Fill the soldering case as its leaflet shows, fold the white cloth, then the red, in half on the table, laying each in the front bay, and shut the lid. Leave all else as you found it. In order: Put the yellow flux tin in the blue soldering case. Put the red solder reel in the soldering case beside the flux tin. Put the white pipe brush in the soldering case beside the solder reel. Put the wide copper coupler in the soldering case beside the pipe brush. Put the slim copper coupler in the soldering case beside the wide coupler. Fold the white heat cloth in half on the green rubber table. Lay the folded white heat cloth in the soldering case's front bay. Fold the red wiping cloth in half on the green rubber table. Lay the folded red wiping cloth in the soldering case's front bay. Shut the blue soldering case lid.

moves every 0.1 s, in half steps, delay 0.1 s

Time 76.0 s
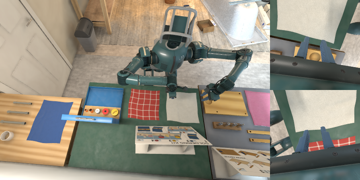C563 R569740356526597498493500400030e480689364 L620740352474597502508500600029e686688407

R515562564500504500500e512500493 L497564566499502498500
R512562564 L495564567500504500500
R512562561500502500500 L496564564500504500500e523522528
R509560549 L498562549e515518519
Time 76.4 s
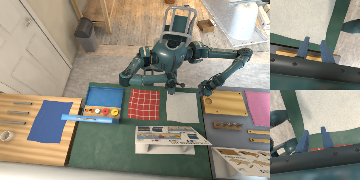C563 R572754369526597497490500400030e484690362 L620754367474597502510500599029e692693413

R504556533500502500500 L498556534502502499500
R503546517 L499548517
R502536506 L500540504
R500528500 L500528500
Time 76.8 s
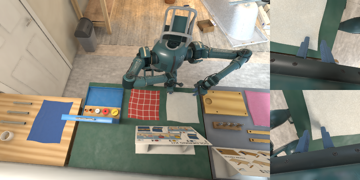C563 R573764374526597497489500401030e488693359 L619765372475597503511500599029e693697414

R500520500 L500518500
L500510500
hold
hold
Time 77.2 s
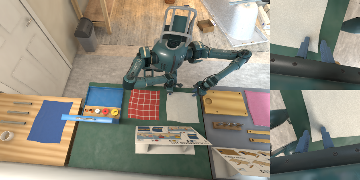C563 R573766374526597496489499401030e488694359 L619767372475597502511501599029e694698413

L500506500
R500506500503500501470 L500506500501500502471
hold
L500506500502500499500
hold
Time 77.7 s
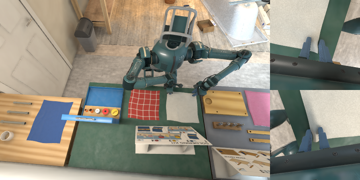C563 R573766373526597496489499401008e488694359 L619767371474597502511501599013e694698413

R499506506 L502506503
hold
hold
hold
R498482497 L502482496
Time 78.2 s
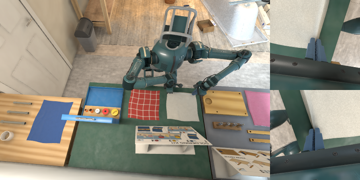C563 R573766373526596496489499401003e488694359 L619766371474597502511501599003e694698413

R497456488 L501456487
R497440473e482474516 L497440473e489472493
R495438463e480476517 L496438464e484468486
R495440451 L496440453e480470480
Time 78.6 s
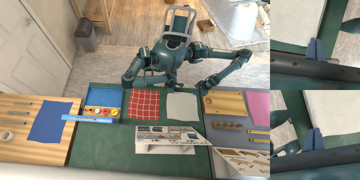C563 R572756369526597497489500401003e484690362 L619757367475597503511500599002e691693412

R495444444 L495444447e476474473
R494456435 L494454438e471478466
R493466429 L494466430500500500500e467484459
R492480424 L492482424e464490454
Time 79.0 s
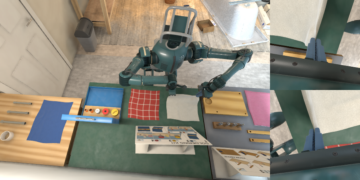C563 R571745356526597497489500401003e482689363 L617746355475597503511500599002e685688404

R493490426 L493492429e465494456
R496498453 L496498456
hold
R500500500497500499500 L500500500
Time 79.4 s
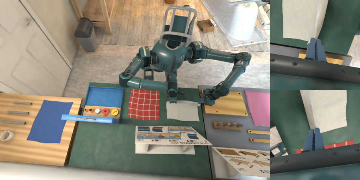C563 R569743344526597498489501401003e482691362 L616744342475597503511499599002e680687398

hold
hold
hold
hold
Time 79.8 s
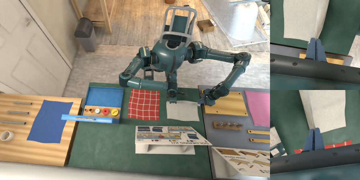C563 R570743344526597497489499401003e482691362 L616744343475597503511500599002e680687398

R499518477 L499518477
R499538453 L499538453
R497546443 L497546443
R496544446 L495544447
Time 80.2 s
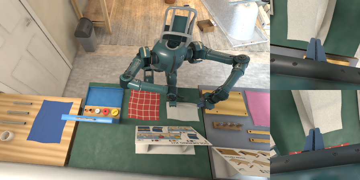C563 R569749336526597497489500401003e483695360 L616750334475597503511499599002e676691392

R496540453 L496542453
R497540454 L497540454
R497538457 L497538457
R496536460 L497536462
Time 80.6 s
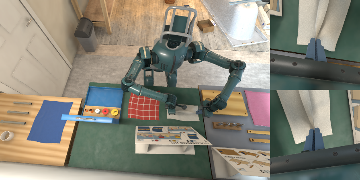C563 R568758326526597497489500401003e485701357 L615759324475597503511500599002e671696385

R496532464 L497532466
R498526471500500500512 L499528472500500500513
R499514484 L499516484
hold
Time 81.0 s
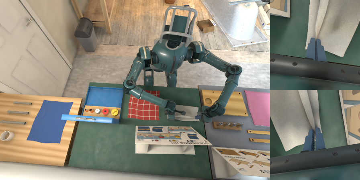C563 R567764319525597497489500401014e487704356 L614765318474597503511500599011e667700381

R500500500
R501500497 L499500498
R498502485 L499502487
R497504473 L497506473
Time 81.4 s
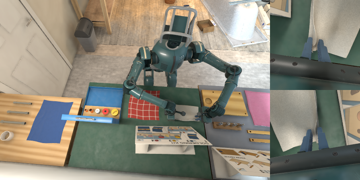C563 R567764318525597497489500401015e488705356 L614765317475597503511500599015e666700380

R499504468 L497504469
R498494471499500498515 L496496472500500500515e474500486
R497462488 L499464487e483480496
R498434511500500500500e496462509 L505432508
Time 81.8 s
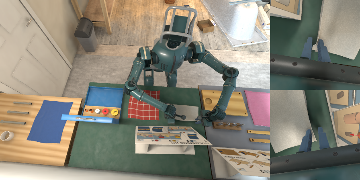C563 R567761313526596497489500401027e489704355 L613763312475597503511500599024e661700377

R497430547 L513428539
R493444578 L520442565
R491456594 L523452578
R490460596 L525458581
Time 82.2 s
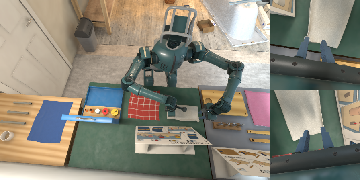C563 R566748327526596497489499401030e483696360 L617749324475597503511500599030e671692387

R491460598 L528460582
R491464591 L525464577
R496478557501500502500 L514478548
R498494520e499488506 L505492516e507492515
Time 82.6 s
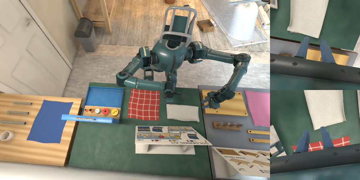C563 R564740345526596496489499401030e477691364 L622741339475597502511501599030e681689398

hold
L500502500500500500500
hold
hold
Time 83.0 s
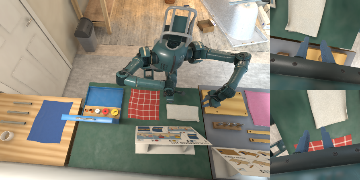C563 R564741345526597497489499401030e477691365 L622742339475597503511500599030e681688399

L499500498
hold
R505522497500498500500 L492520503500498500500
R515558493500494500500 L478560507500494500500
R516582492502492499500 L472584508500492500500
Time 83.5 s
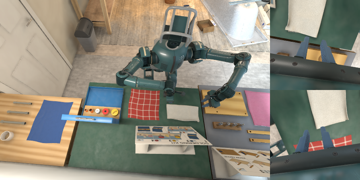C563 R565744345526597497490499400030e478693363 L621745339475597502509500600030e681690398

R515582493502492499500 L474584507500492500500
R508570495500494500500 L482570505e497516488
R505552497 L494554502
R502538499e504510495 L498538501
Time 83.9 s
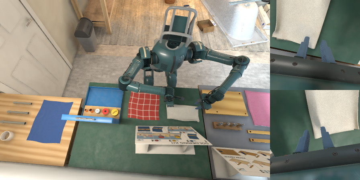C563 R568761343526597499495500400030e481701359 L616762341474597501505500600030e680694395

R500526500 L500526500
R500516500 L500516500
hold
hold
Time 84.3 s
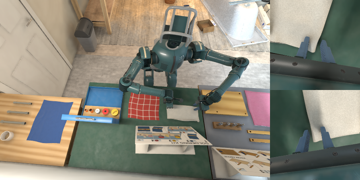C563 R568765343526597498495500400030e481701359 L616766341474597501505500600030e680696394

R500506500500500500470 L500506500501500502470
hold
L500506500502500499500
R499504503
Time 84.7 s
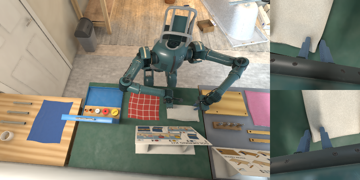C563 R568765343526596498495499400017e481701359 L616766340474596500505501600016e681696394

hold
hold
hold
hold
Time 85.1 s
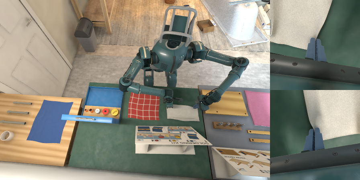C563 R568765344526597498495499400002e481701359 L616766341474597501505500600002e680696394

R498480494 L502480496
R497452492 L501450494
R500424496 L500422496
R499410498 L500408500500500500500
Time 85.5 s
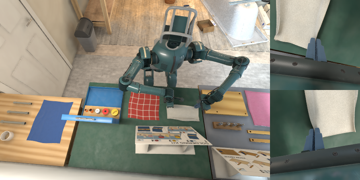C563 R568756343526596498495500400002e480698360 L616757340474597501505500600002e680693395

R499402498 L502400499e492460514
R500398500 L500396500e488458515
R500398500e510454515 L498396501e486462511
R494402499e508456516 L494400502e480464506
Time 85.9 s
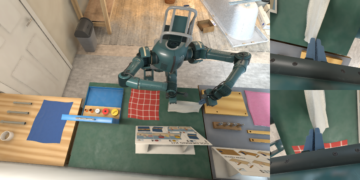C563 R568734342526596499495500400002e481689363 L616734340474597501505500600002e678684398

R470414490500498500500 L469414496500498500500e468462494
R443434481500494500500 L441434492500494500500e452464481
R419464473500492500500 L417462489500492500500e444470471
R407490469501490502500 L406488486501490502500e438476466
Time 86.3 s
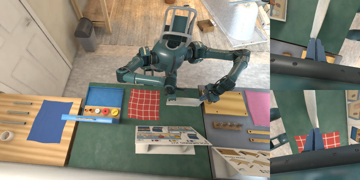C563 R556719339526596500499500400002e475686368 L605720339475597500501500600002e668677395

R401502468500490500500 L398500484501490502500
R403504469500490500500 L398502484500490500500
R403502469500490500500 L399500486498490501500
R403502469498490501500 L400500488498490501500
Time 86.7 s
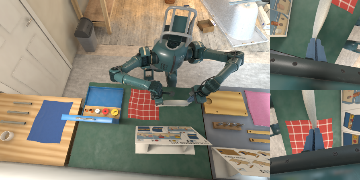C563 R534719332527596502507500400002e463692374 L582720336475597498493500600002e652673387

R403502469499490503500 L402502487498490501500
R401502468501490502500e472512523 L399500486501490502500e413494479
R401502468500490500500 L399500486501490502500
R408500471498490501500 L407500488498490501500
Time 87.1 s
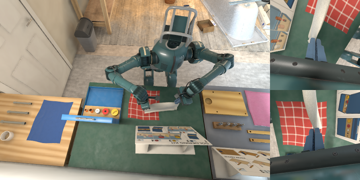C563 R512720326526596504515500401002e456696379 L560720333475597497486499599002e633672381

R444502483 L444500493
R484500494 L482500497
hold
R503500501500500500500
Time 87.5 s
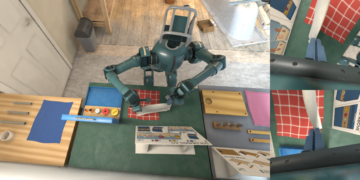C563 R505720323525597504517500401002e455697380 L553720332474597495483500599002e626673381

hold
hold
hold
hold
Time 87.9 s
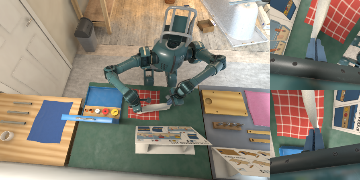C563 R505720324526597504517500401002e455697380 L553720332474597495483500599002e626673380

B500499499
B499495497
B498491495
B497486493
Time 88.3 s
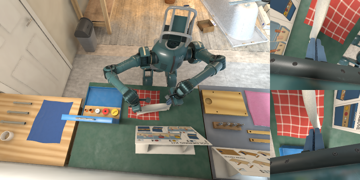C563 R502720324526597504516500401002e452697381 L550720332474596496484500599002e624673380

B496482490
B495479488
B494475486
B494472484
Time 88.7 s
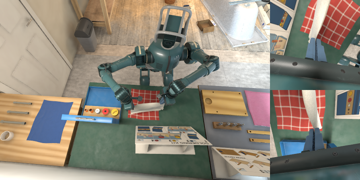C563 R488720328526597503513500401002e441697386 L536720334474597497488500599002e612673379

B493469483
B492467482
B492465480
B492464479
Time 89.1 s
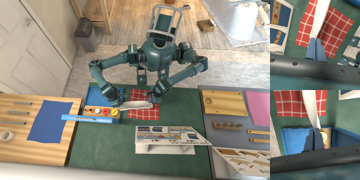C563 R467720334526597502507500400002e422697395 L515720337474597498493500600002e593673378

B492463479
B491463480
B491464480
B492465480
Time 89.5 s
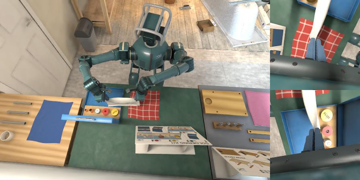C563 R443720342526597500501500400002e403697406 L491720343474597500500500600002e572673379

B493466481
B493468482
B493471483
B494474485
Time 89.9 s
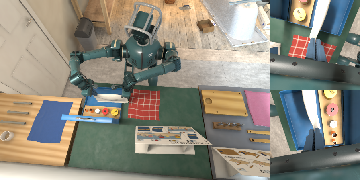C563 R422720351526597498495500400002e386697417 L471720348474597501505500600002e554673380

B495477487
B495480489
B496484491
B498488493
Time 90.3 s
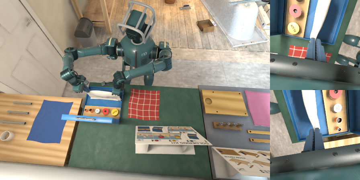C563 R410720357526597497492500400002e376697424 L458720353474597502509500600002e542673381

B499493496
hold
hold
hold
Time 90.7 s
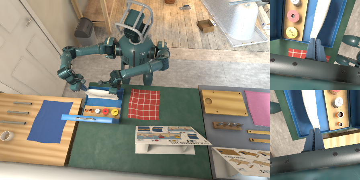C563 R408720358526597497491500400002e374697425 L456720354474597502509500600002e540673381

hold
hold
hold
hold
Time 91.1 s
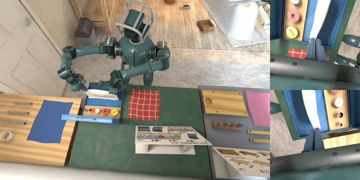C563 R408720358526597497491500400002e374697425 L456720354474597502509500600002e540673381

hold
hold
hold
hold
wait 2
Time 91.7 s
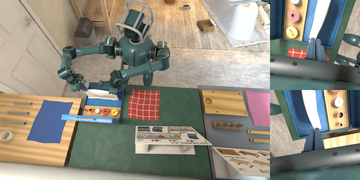C563 R408720358526597497491500400002e374697425 L456720354474597502509500600002e540673381

hold
hold
hold
R500504496 L501504497
R496522474 L500526481
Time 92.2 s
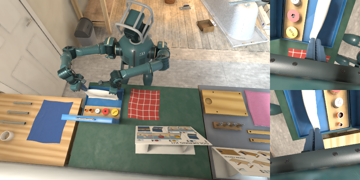C563 R408720358526597497491500400002e374697425 L456720354474597502509500600002e540673381

R493544455 L497550466500498500500
R493560455 L497566466
R493566471 L499568479500498500500
R497562499 L499562503
